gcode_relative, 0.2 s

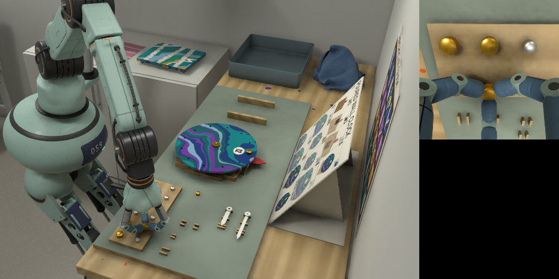R 418 -328 35, 1 0 -100, 50 87 0, 14, tips 0 -15 132, 13 7 133, -13 7 132. Base. Camera 820 -978 836, -28 77 -58, 93 36 2

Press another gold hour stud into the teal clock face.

G91 G1 X1.3 Y7.1 Z20.6 A0.0 B0.0 C0.0 S0.0
